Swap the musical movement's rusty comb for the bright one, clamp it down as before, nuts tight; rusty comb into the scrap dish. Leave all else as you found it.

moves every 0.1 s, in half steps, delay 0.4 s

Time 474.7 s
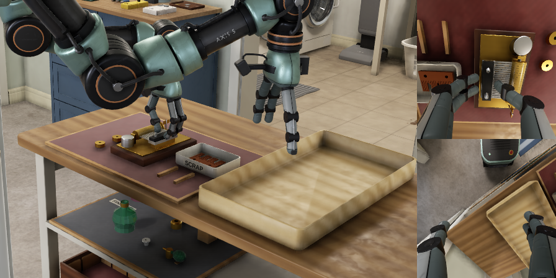C521 R531609536500600500474499597126t500425646i512574647m488574647e456578516 L476655650499600500425499567026t500522646i512479647m488479646e397590627

L445480513500432500500
L429496514500410500500
L423502515500402500500
L423502515500400500500
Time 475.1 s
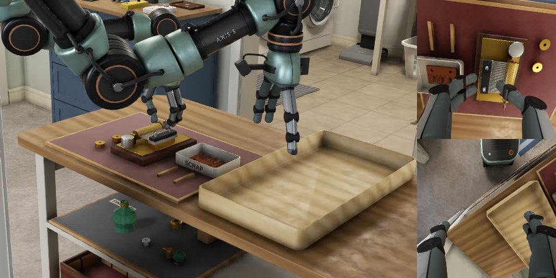C521 R531609536500600500474499597126t500425646i512574647m488574647e456578516 L472646650500600500416500554034t500526646i512475647m488475646e392590630

L425502515500400500500
L425504515500400500500
L423504515500400500500
L426506517500404498500
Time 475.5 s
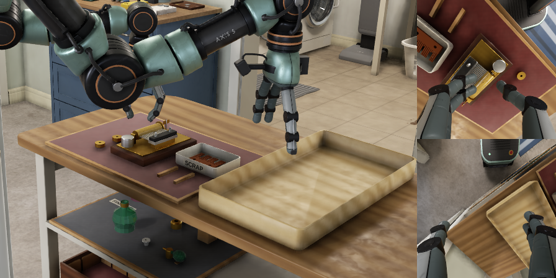C521 R531609536500600500474499597126t500425646i512574647m488574647e456578516 L459645652500600501400500496034t500526646i512475647m488475646e380588634

L436528515500416498500
L447552512500430500500
L467556507500458500500
L486546503500484500500
